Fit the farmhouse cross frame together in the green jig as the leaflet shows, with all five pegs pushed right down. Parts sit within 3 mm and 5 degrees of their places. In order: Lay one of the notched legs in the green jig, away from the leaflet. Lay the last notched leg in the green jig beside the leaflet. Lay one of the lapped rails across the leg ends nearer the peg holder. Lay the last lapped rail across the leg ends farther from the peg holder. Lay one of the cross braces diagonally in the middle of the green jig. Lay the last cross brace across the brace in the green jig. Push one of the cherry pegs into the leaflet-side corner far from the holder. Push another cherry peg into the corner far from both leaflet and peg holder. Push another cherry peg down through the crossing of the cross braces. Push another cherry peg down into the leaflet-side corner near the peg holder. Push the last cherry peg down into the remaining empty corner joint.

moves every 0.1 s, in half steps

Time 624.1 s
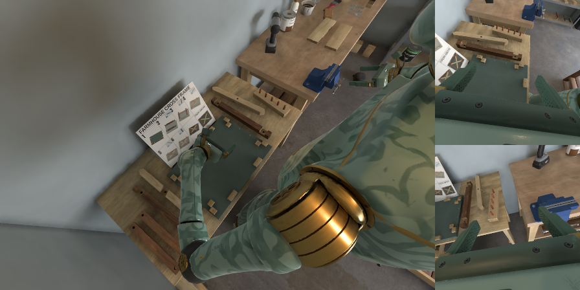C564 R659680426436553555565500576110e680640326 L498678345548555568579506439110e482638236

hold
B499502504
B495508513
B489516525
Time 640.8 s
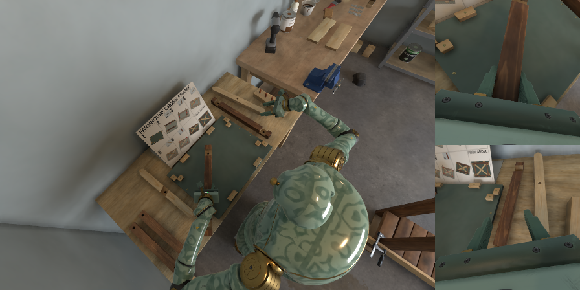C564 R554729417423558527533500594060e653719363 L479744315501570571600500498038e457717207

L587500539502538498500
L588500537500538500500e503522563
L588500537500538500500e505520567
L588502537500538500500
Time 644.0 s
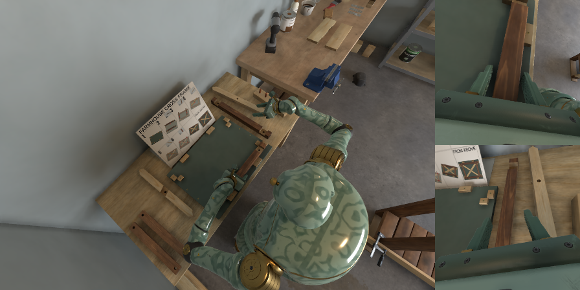C564 R543737421429562534544501590060e648718369 L521756332545570555578500437060e465729238

R420560535495532489500e417516555 L464436481500498500500
R423558533495532489500e403536543 L441436475500496500500
R432548527495526491500 L422450463500492500500
R447536519497520493500 L414464453502488500500
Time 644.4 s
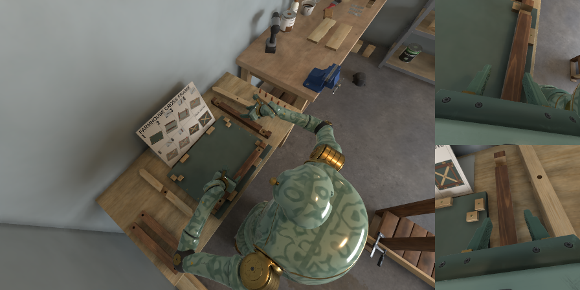C564 R528748427442568545561500579060e630724378 L508744326542570558581500441060e457720232

R470518510498512498500 L409472447502484498500
L411476445502480498500e505500406
L413480447504478501500e540552417
L414484449504476501500e560580434
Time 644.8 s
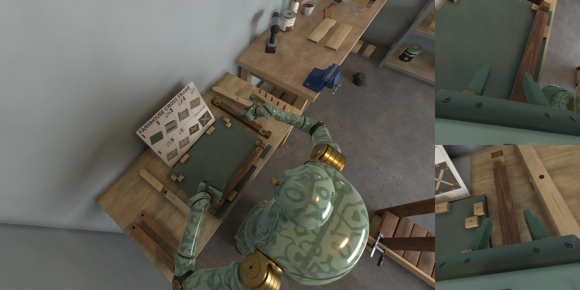C564 R526750428444568547564500577060e624726379 L489739315533568565588501453060e458721213

L411488445502472500500e559568440
L407488442502470500500e553546443
L405488440504468501500e545528442
L405488442504466501500e538518445
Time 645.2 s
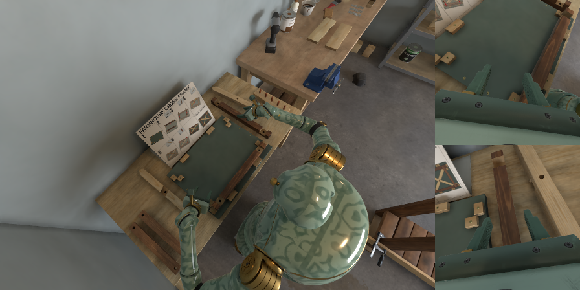C564 R526750428443568547564500577060e624726379 L470736303519566572596502473060e469731200

L405488442504464501500e532506444
L405488442506462499500e526494443
L409490441506462499500e524488445
L409490443504462501500e523490453
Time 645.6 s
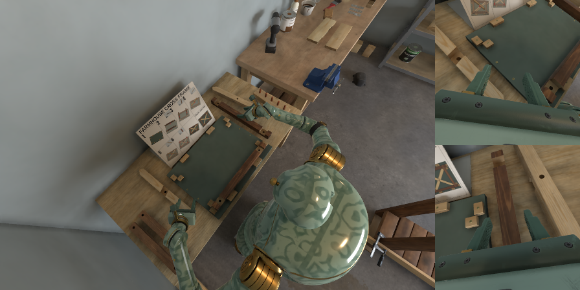C564 R526750428443568547564500577060e624726379 L451733291499563578600502499060e475730188

L413490445504460501500e521492463
L417492446504460501500e523496469
L419492446506462501500e522500475
L419492446506462501500e519504482
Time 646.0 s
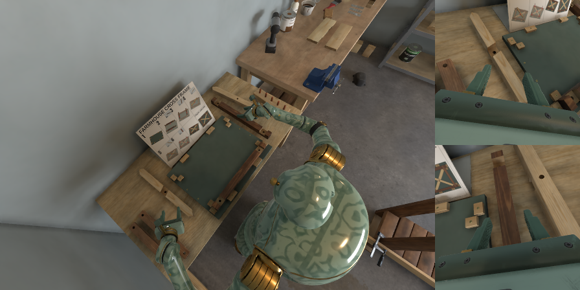C564 R526750428443568547564500577060e624726379 L433731279478560577596502526060e479729182

L421494446504462499500e516506488
L424492449504462499500e513506494
L436492455504466501500
L452494465504474501500
